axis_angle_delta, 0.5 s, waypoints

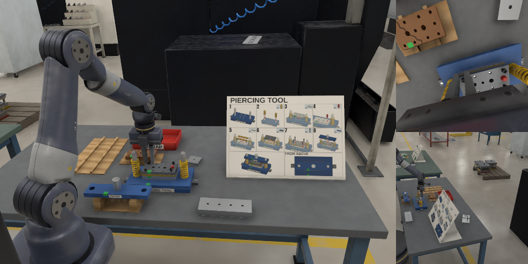R 449 -136 77, 0 0 -100, 2 -100 0, 14. Base. Camera -494 -471 650, 89 14 -43, 13 -99 -4

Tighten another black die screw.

position: -1.1 0.0 0.0; gripper: 0.0
base: 0.0 0.0 0.0
